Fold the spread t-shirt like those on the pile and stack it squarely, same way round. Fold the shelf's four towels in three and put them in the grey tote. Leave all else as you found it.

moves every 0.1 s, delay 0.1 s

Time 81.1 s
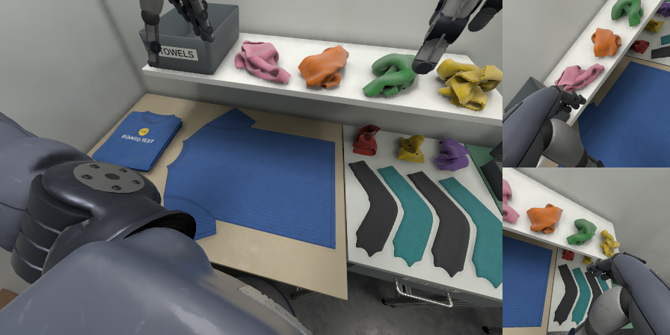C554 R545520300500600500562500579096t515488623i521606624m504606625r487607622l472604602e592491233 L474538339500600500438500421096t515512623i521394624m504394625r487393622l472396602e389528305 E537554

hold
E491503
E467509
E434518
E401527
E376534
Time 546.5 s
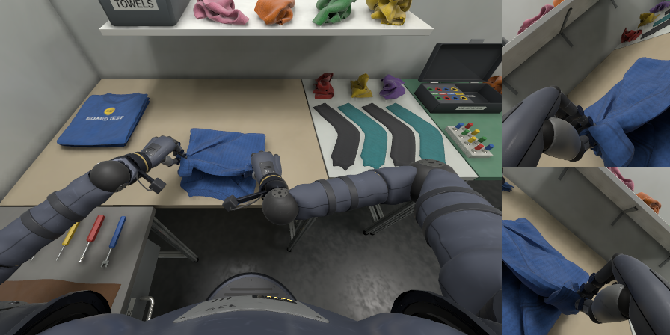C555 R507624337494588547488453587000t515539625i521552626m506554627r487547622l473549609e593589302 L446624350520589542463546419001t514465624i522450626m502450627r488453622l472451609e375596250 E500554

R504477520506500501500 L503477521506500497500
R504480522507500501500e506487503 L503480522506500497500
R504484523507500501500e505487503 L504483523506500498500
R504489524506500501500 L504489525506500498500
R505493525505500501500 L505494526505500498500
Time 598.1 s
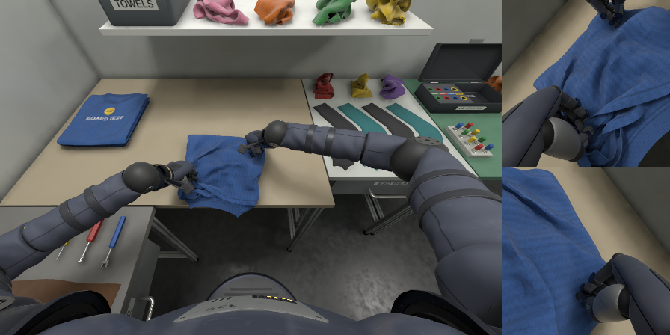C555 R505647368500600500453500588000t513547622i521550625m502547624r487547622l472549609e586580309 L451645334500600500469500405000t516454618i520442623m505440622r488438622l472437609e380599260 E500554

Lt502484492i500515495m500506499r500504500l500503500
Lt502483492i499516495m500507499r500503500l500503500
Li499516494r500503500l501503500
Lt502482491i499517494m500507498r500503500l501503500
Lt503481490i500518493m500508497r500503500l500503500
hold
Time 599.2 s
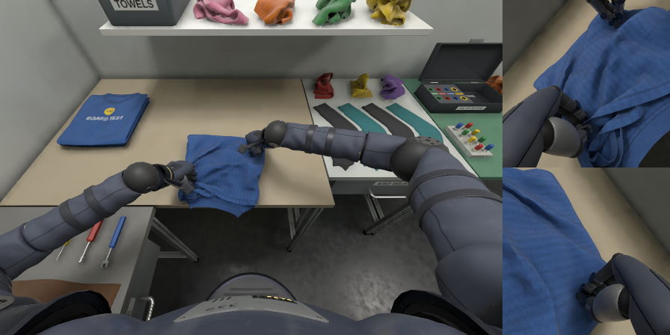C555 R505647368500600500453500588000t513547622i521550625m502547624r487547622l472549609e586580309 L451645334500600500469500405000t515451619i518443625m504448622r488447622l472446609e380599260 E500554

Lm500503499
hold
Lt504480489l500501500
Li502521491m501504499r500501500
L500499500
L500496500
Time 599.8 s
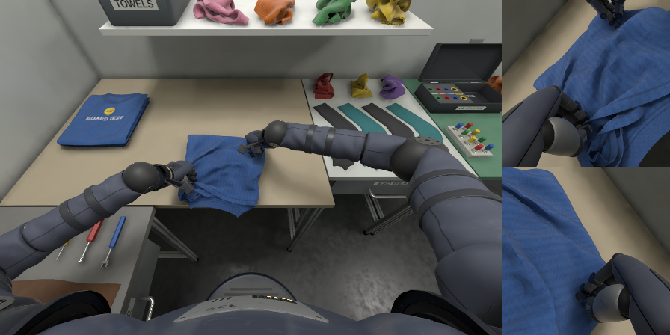C555 R505647368500600500453500588000t513547622i521550625m502547624r487547622l472549609e586580309 L451645334500600500469500405000t516450620i520443626m504450622r488449622l472448609e380599260 E500554

L501492498t503480489r500501500
L501490496i497521491m500502499l500501500
L501491494
L502493491i498522491
L502496488r500501499
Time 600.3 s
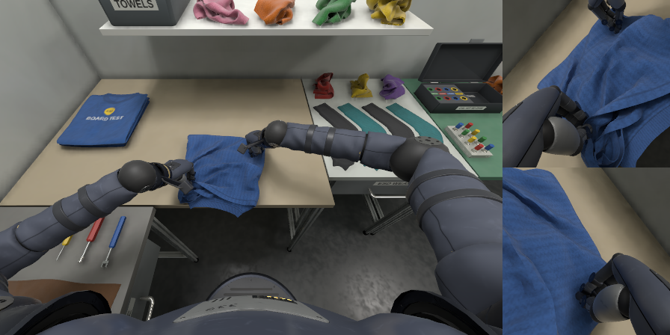C555 R505647368500600500453500588000t513547622i521550625m502547624r487547622l472549609e586580309 L451641332500600500469500405000t514449620i517443626m504451622r488450622l472449609e379598260 E500554

L503498485
L503501485t505480488i502523490
L502504486
L501506488m500502499
L501507490
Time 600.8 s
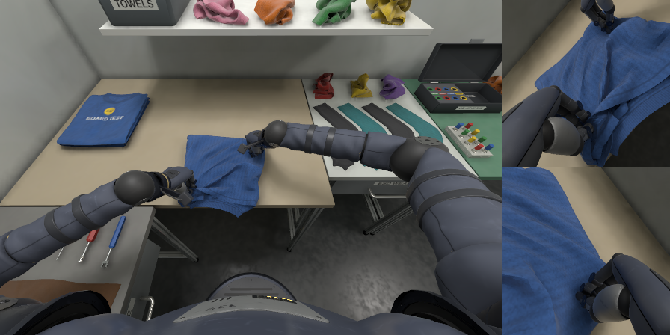C555 R505647368500600500453500588000t513547622i521550625m502547624r487547622l472549609e586580309 L452641324500600500469500405000t517450620i523443626m504452622r488451621l472449609e377597257 E500554

L501507493
L501506495i496522490
hold
hold
hold
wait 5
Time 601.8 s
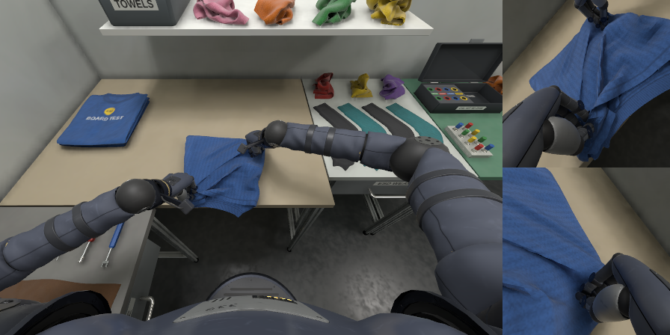C555 R505647368500600500453500588000t513547622i521550625m502547624r487547622l472549609e586580309 L453644322500600500469500405000t518450620i524444626m504452621r488451621l472449609e377597254 E500554

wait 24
L500501502
L499501505
L499501506
L499501506
hold
hold
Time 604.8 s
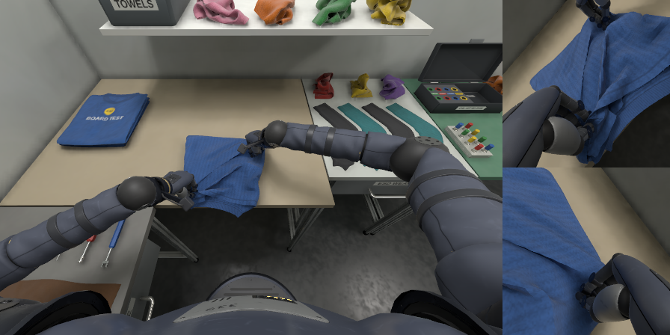C555 R505647368500600500453500588000t513547622i521550625m502547624r487547622l472549609e586580309 L452644324500600500469500405000t518450620i524444626m504453621r488451621l472449609e378598255 E500554

hold
hold
R500497499 Lt501481489i495521491r500500501
R500493499 L500499500t499492496i496512495m500495502r499494501l500495501
R501487500 L500496500t498512503i497499498m500486504r499486501l500488501
R500483500 L500495501t498522505i498490499m500487503r500483500l500484500
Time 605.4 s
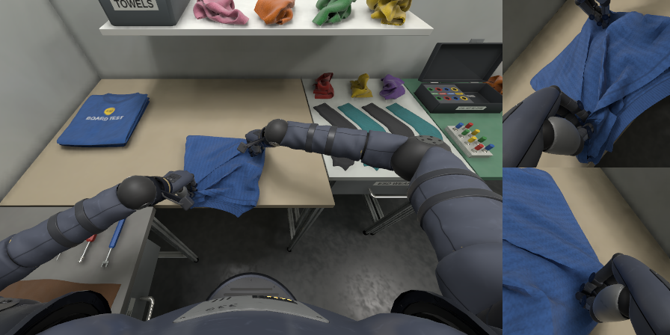C555 R505645368500600500453500588000t513547622i521550626m502547624r487547622l472549609e587579309 L452644324500600499469500405000t517450620i522443626m504451622r487449622l472447610e378598255 E500554

R500482498 L500495501t498525505i499490499l500489500
R499485494 L500495500t499521503i499491500m500488502l501494499
R498488485 L500495500t500507500i500497500m500493501l501497500
R497491477t506522488i498484492m502495497r500504500l500503500 L500496501t500501500r500499500
R496495476t504516492i499488495m502497498l500504500 L500492501t500497500i500501500
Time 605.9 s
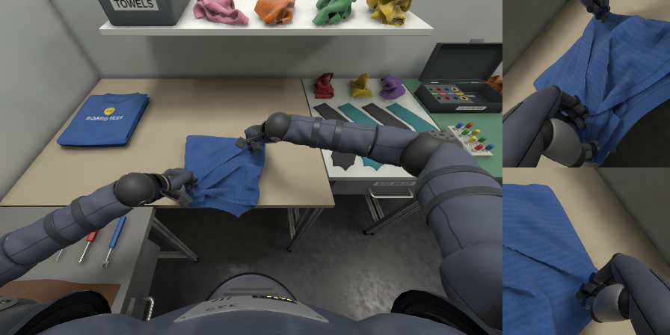C555 R505637365500600500453500588000t513547622i521550626m502547624r487547622l472549609e589576309 L452641324500600499469500405027t515476624i521432625m504434625r487434622l473433609e377597256 E500554

R495499477t503509495i500492497m502499499e503500499 L500487503t500498500i500501500
R496501479t501503498i499496499m501500500r500501500 L501484509500503500500
R496500482t500496501i499499500m500501501 L501484514500506500500
R497500486 L501489514500507500500
R498500491t500498500 L501495512500506500500
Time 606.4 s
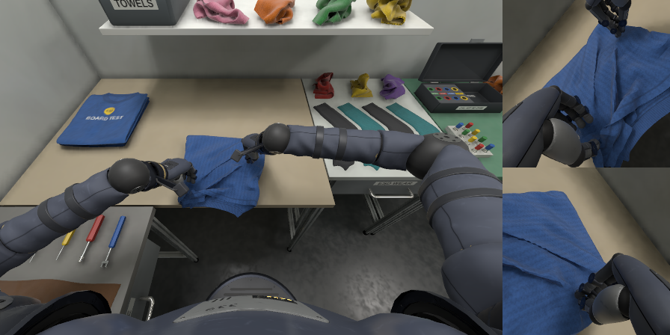C555 R502636352500600500453500588000t514544622i523551626m504549625r487551622l472553609e591577308 L453634329500600500464500407024t515473624i521433625m504433625r487433622l473432610e377595260 E500554

R499500496 L501499507
hold
L500500500
hold
R500500499 Lt500496500i500503500m500504500r500504500l500505500
R500500498 L500500502500501500500t500495500i500504500m500505500r500505500
R500500496 L500500505500502500500i500504500m500505500r500505500l500505500
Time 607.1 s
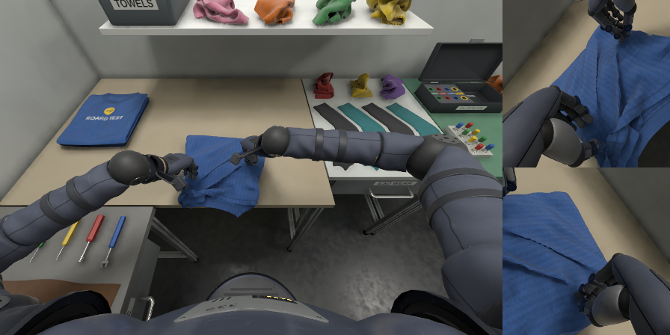C555 R502636350500600500453500588000t514542622i523550626m503550625r487551622l472553609e591577308 L453633331500600500460500408023t515472624i521434625m504434625r487434622l473432610e378595262 E500554

R499500493m500499499 L501500509500503500500t500496500i500504500m500505500r500505500l500506500
R499501491 L502500513500504500500t500496500i500504500m500505500r500505500l500506500
R499501489 L502501516500505500500t500496500i500504500m500505500r500505500l500506499
R499501488 L502501516500505500500t500496500i500505500m500505500r500505500l500506499
R498502488 L502501516501505500500t500496500i500505500m500505500r500505500l500505500
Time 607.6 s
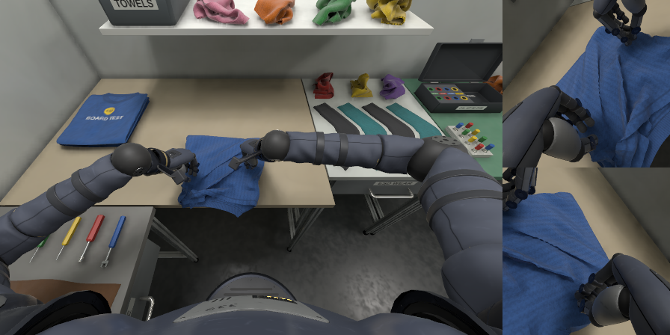C555 R501636347500600500453500588000t514542622i523550626m503549625r487551622l472553609e592578307 L453633336500600499455499411010t515466624i521440625m504441625r487441622l473441610e380595266 E500554

R498502489 L502502515501505500500t500496500i500505500m500505500r500505500
R498503490t500502500 L501504515500504500500t500496500i500505500m500505500r500504500l500502500
R499504490i499499500 L501505515500503500500t500495500i500505500
R499506490 L502508514t500497499i500502499m500501499e506501508
R499509492 L501512512t501486495i499508497m500504498
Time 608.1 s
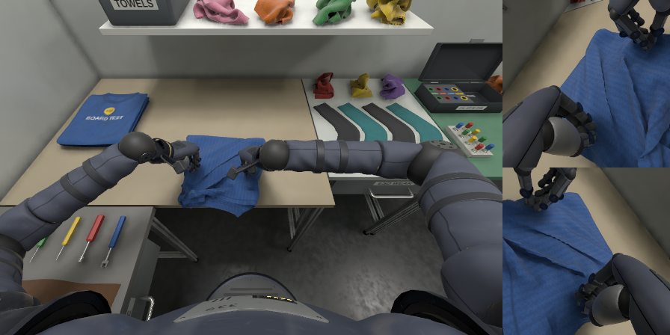C555 R500637341500600500453500588000t514542623i522550626m503549625r487551622l472553609e592580306 L454635345500600500447500415000t515460624i521447626m504449626r487449622l472447609e383596271 E500554

R499511495 L501514507t503474488i499514493m500507496
R500512499e498503500 L500515502t502482493i499511496m500505498
R500513500t502507498i499494498m501496499r500496500l501496500 L499514500t501492497i499506498m500503499r500504500l500503500
R500512500t503519492i498487495m501493497 L500513500t503484493i497511496m501505498l500504500
R500510499t505530484i498481491m501490495 L501511499t504472485i498519492m501508496
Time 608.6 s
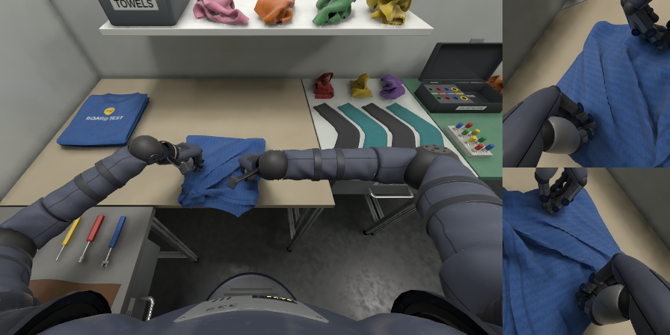C555 R500643339500600500453500588000t513543623i522551626m503549625r487551622l472553609e591583306 L455642349500600500447500415000t515454623i522448625m503451624r487449622l472447609e385599272 E500554

R500507500t506530484i497481490 L500508499t505470483i498520490m501509495
R500504500i497482491
Rm503491495 Lt506472484i499521490
hold
Rt507525486 Li497519491
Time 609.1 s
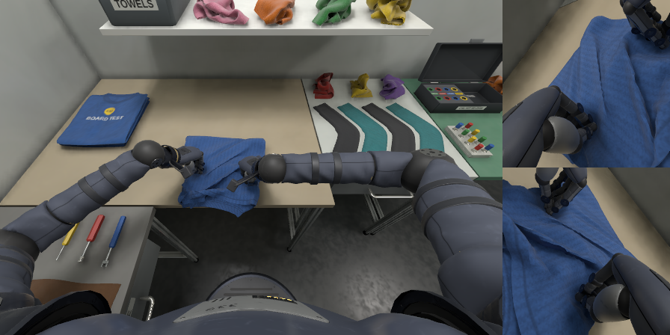C555 R500646339500600500453500588000t513548621i522548625m502548625r487547622l473549609e591585305 L455646349500600500447500415000t514451621i522449625m502453624r487453622l472451609e386600271 E500554

hold
hold
Li497519491
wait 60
R500502500 L500502500
hold
R501502499 L502502499
R503502499500499500500 L504502498
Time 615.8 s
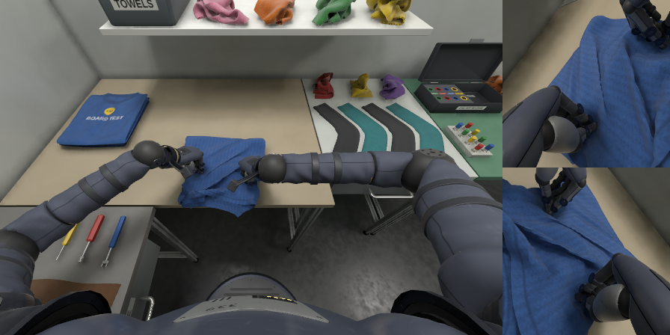C555 R500646339500600500453500588000t513548621i522548625m504549625r487547622l473549609e591585305 L455646349500600500447500415000t513449621i522449626m502453624r487453622l472451609e385600271 E500554

R507502498 L506502496500499500500
R510502496499498500500m501490495 L509501494500498500500
R512502495499498500500 L511501492499497500500
R513502495500497500500 L513501491
R514502495500497500500 L513501490500498499500
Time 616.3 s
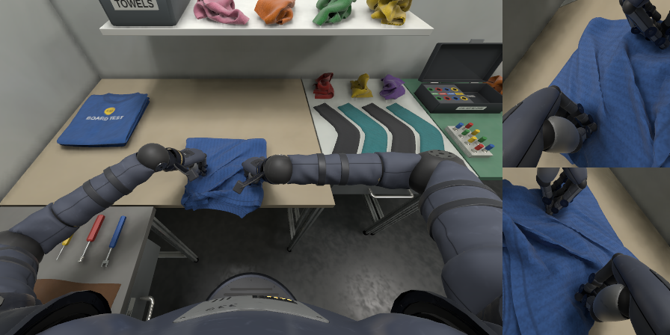C555 R503646337500600500451500587000t513549621i522548625m502548625r487547622l473549609e595584303 L458646346500600500449500414000t513449621i522449626m502453624r488453622l472451609e387602271 E500554

R514502495500497500500 L513501491500497499500
R514502495 L512501491500497500500
R514502495499498500500 L513501491500497500500
R514502494499497500500 L513501490
R514502495500497499500 L513501490500498500500
